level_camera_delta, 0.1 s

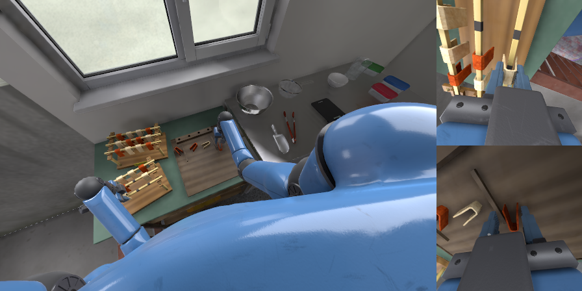R 11 821 515, -11 99 -2, 98 12 14, 43. L -449 722 140, -6 100 6, 56 9 -83, 23. Base. Camera 877, 0 86 50, 100 0 0

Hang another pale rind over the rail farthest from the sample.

R500523500500500500500 L499518501494500496497 B500500500
